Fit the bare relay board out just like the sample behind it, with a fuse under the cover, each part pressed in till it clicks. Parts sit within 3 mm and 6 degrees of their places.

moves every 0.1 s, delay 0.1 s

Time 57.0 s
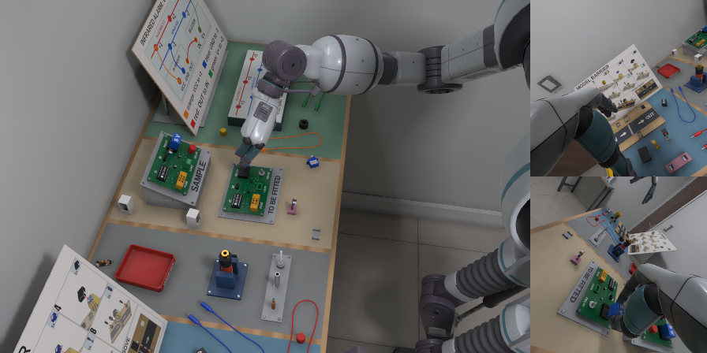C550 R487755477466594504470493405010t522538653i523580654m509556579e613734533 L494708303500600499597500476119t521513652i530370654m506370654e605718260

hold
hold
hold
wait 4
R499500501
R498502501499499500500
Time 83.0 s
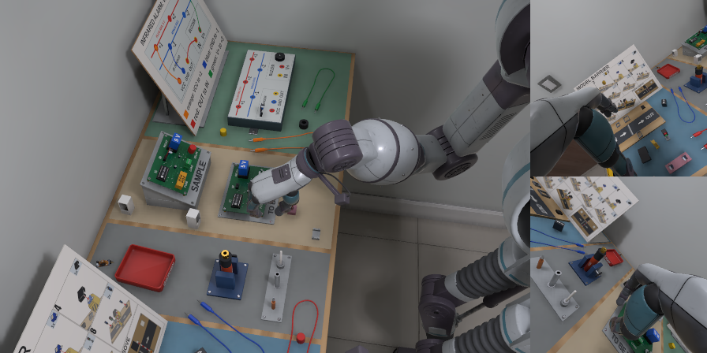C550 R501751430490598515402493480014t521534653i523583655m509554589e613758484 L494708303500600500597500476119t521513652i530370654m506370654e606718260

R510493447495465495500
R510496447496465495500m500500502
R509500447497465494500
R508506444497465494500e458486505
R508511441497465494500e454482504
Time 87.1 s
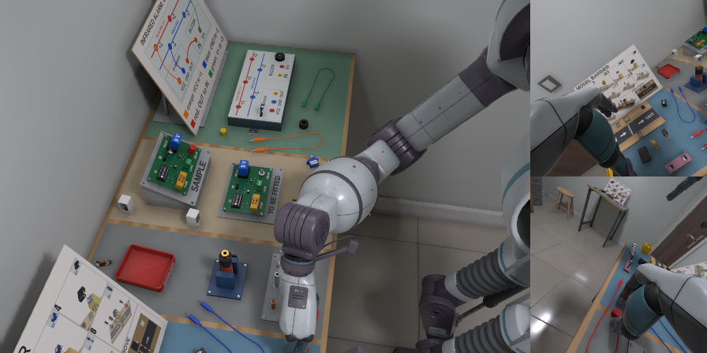C550 R516767365500600499482499402014t521533653i523582654m509554593e579748479 L494708303500600500597500476119t521513652i530370654m506370654e606718260

hold
hold
hold
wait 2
R500499501
Rt500501500
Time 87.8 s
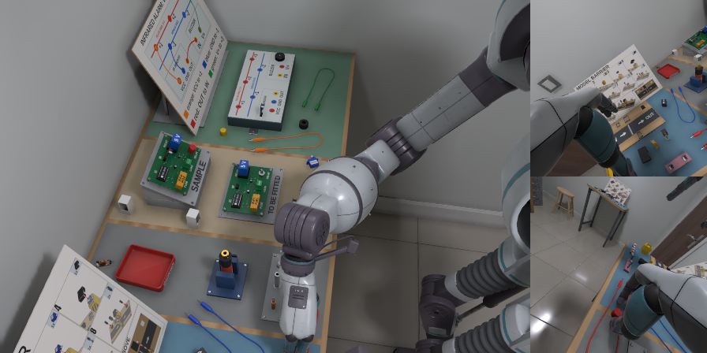C550 R516767365500600499482499402014t521534653i523582655m509554593e579748479 L494708303500600500597500476119t521513652i530370654m506370654e606718260

Rt500504500i500496500
hold
Rt500504500i500496500
Rt500504500i501496500
Ri501496500
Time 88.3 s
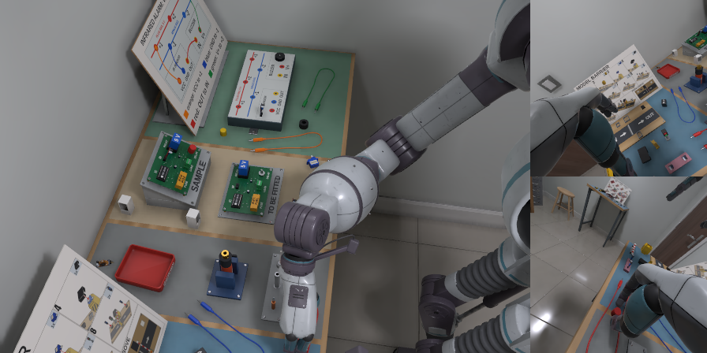C550 R516767366500600499482499402008t521538653i523579655m509554593e579748480 L494708303500600500597500476119t521513652i530370654m506370654e606718260

Rt500504500i501496500
Rt500504500i500496500
Rt500503499i500496499
Rt501512496i501488496m500500497
Rt502520493i503480492m500499496
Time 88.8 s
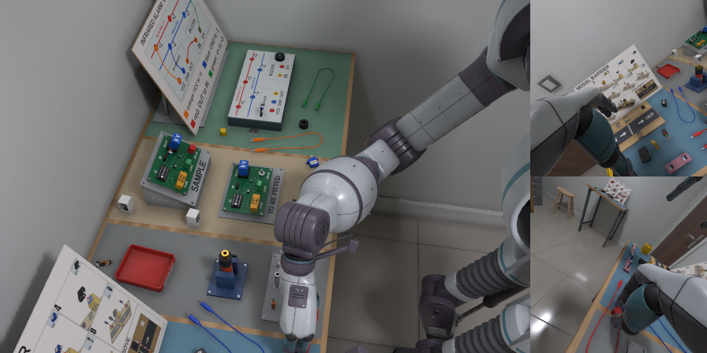C550 R516767366500600499482499402004t521540653i524575655m509554593e579748480 L494708303500600500597500476119t521513652i530370654m506370654e606718260

Rt503522492i504479492
Rt503522492i504479492m500500496
Rm500500496
Rm500500496
Rm500500496
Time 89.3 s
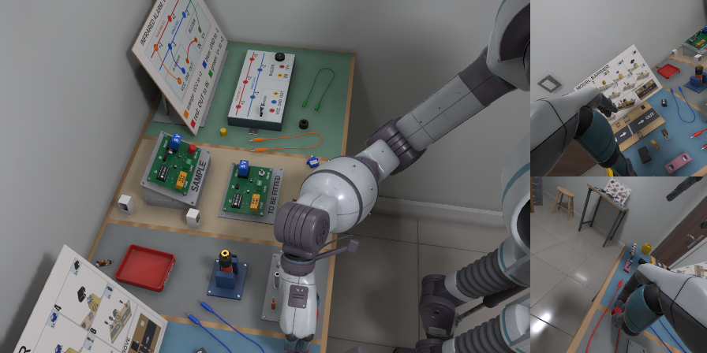C550 R516767366500600499482499402001t520543652i525574654m509553586e579748480 L494708303500600500597500476119t521513652i530370654m506370654e606718260

hold
Rt505521493m500500496
R500497500
R500491500
R498485508500501500500t506521493m500501498
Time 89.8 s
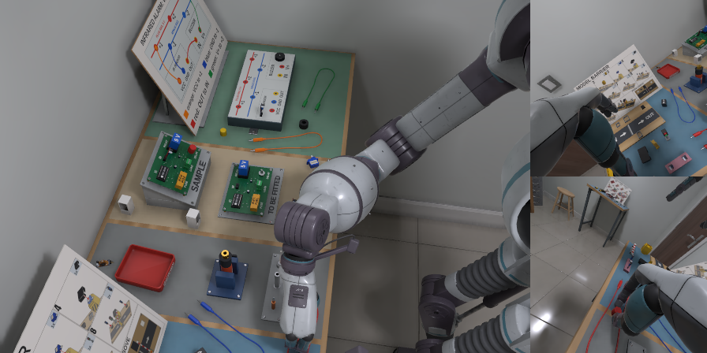C550 R516766366500600499482499402000t520543652i525573654m509553581e579748480 L494708303500600500597500476119t521513652i530370654m506370654e606718260

R495482523500503500500
R492480540500506500500
R491477552500509500500m500502499
R490475558500512500500
R489475560500514500500
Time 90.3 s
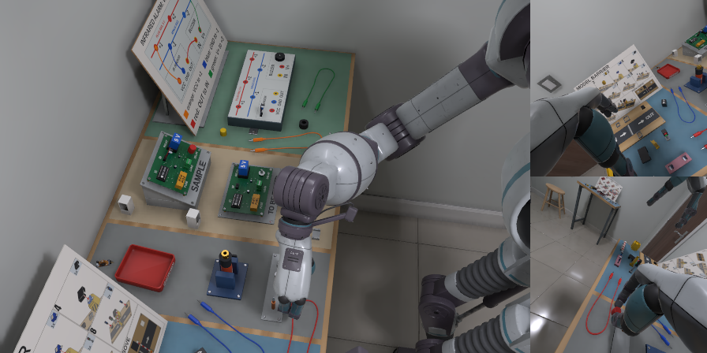C550 R513756382500600499473499404002t521542652i525573654m509555579e580746489 L494708303500600500597500476119t521513652i530370654m506370654e606718260

R488478560500516500500
R488482562500517500500e522495535
R488490564500518500500
R488499565500518500500
R488505565500518500500
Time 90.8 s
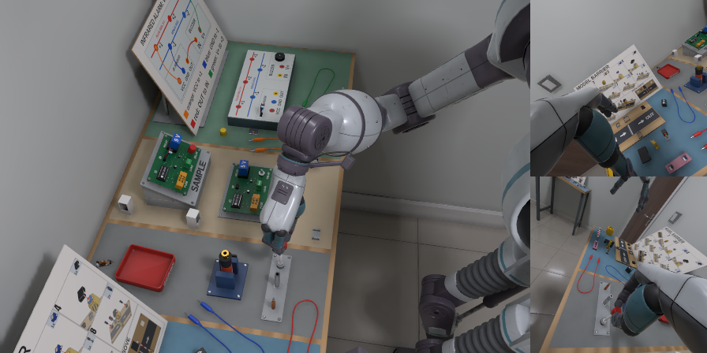C550 R507748413499600498447498416002t521542652i525573654m509556578e590743508 L494708303500600500597500476119t521513652i530370654m506370654e606718260

R488507565500518500500
R488508565500517501500
R488508565500517501500t506522493
R488508565500516501500e531492523
R488507564500514501500e527491520
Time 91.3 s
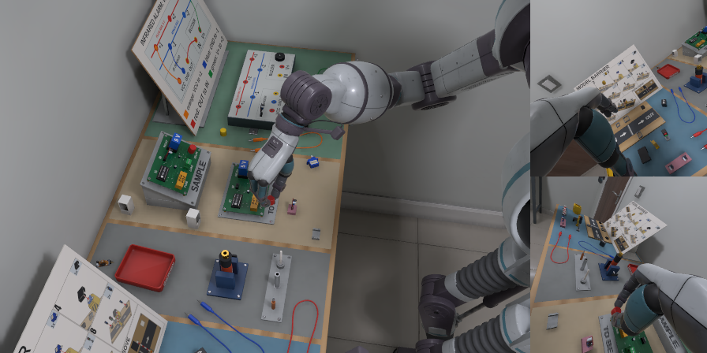C550 R501751446498600497424497435002t521542653i525573654m509556578e606739524 L494708303500600500597500476119t521513652i530370654m506370654e606718260

R489507560501512501500
R489506554501510501500
R492508541501507500500
R494509528500504500500
R497508514
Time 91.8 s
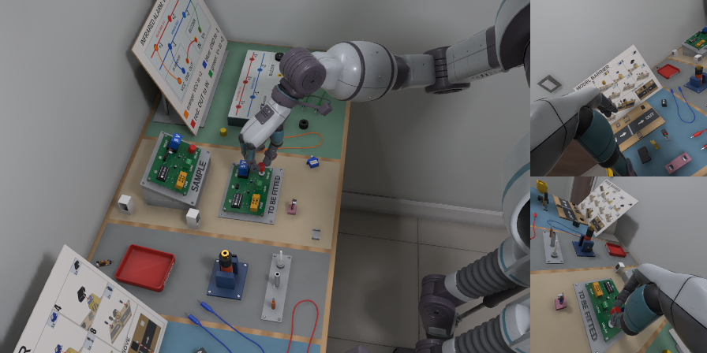C550 R496755472497600497414496449002t522542653i525573654m509556578e617734533 L494708303500600500597500476119t521513652i530370654m506370654e606718260

R499505506
hold
R501500499501500500500
hold
hold
